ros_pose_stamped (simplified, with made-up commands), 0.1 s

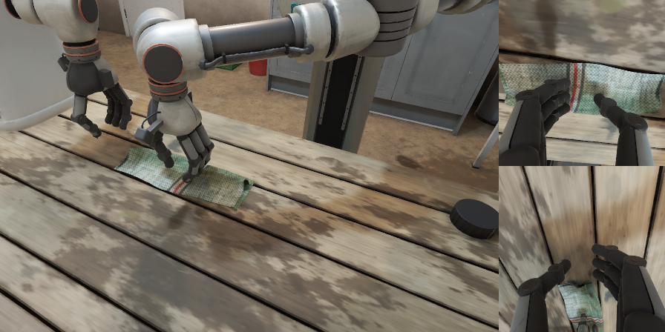R 590 -363 49, 0 0 -100, -100 5 0, 32, tips 0 -26 145, 23 24 147, 0 24 146, -23 24 147. L 606 -152 30, 0 0 -100, 7 -100 0, 36, tips 0 28 145, 23 -26 147, 0 -26 147, -23 -26 146. Base. Camera 965 176 402, -70 -35 -62, -46 89 2
right_pose: {position: {x: 0.5896, y: -0.3631, z: 0.0488}, orientation: {x: 0.691, y: -0.723, z: 0.001, w: 0.001}}
right_gripper: {position: 0.0324}
right_thumb: {thumb_x: 0.0000, thumb_y: -0.0263, thumb_z: 0.1450}
right_index: {index_x: 0.0230, index_y: 0.0239, index_z: 0.1465}
right_middle: {middle_x: 0.0000, middle_y: 0.0238, middle_z: 0.1464}
right_ring: {ring_x: -0.0230, ring_y: 0.0240, ring_z: 0.1467}
left_pose: {position: {x: 0.6057, y: -0.1521, z: 0.0304}, orientation: {x: -0.999, y: -0.035, z: 0.002, w: 0.001}}
left_gripper: {position: 0.0361}
left_thumb: {thumb_x: 0.0000, thumb_y: 0.0278, thumb_z: 0.1449}
left_index: {index_x: 0.0230, index_y: -0.0260, index_z: 0.1466}
left_middle: {middle_x: 0.0000, middle_y: -0.0261, middle_z: 0.1467}
left_ring: {ring_x: -0.0230, ring_y: -0.0255, ring_z: 0.1463}
base: {forward: 0.0000, left: 0.0000, turn_left: 0.000}

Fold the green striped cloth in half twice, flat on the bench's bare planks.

right_gripper: {position: 0.0325}
right_thumb: {thumb_x: 0.0000, thumb_y: -0.0259, thumb_z: 0.1449}
right_index: {index_x: 0.0230, index_y: 0.0244, index_z: 0.1462}
right_middle: {middle_x: 0.0000, middle_y: 0.0239, middle_z: 0.1464}
right_ring: {ring_x: -0.0230, ring_y: 0.0245, ring_z: 0.1468}
left_pose: {position: {x: 0.6057, y: -0.1521, z: 0.0224}, orientation: {x: -0.999, y: -0.035, z: 0.001, w: 0.000}}
left_gripper: {position: 0.0367}
left_thumb: {thumb_x: 0.0000, thumb_y: 0.0277, thumb_z: 0.1444}
left_index: {index_x: 0.0230, index_y: -0.0264, index_z: 0.1465}
left_middle: {middle_x: 0.0000, middle_y: -0.0261, middle_z: 0.1461}
left_ring: {ring_x: -0.0230, ring_y: -0.0256, ring_z: 0.1463}
base: {forward: 0.0000, left: 0.0002, turn_left: 0.000}
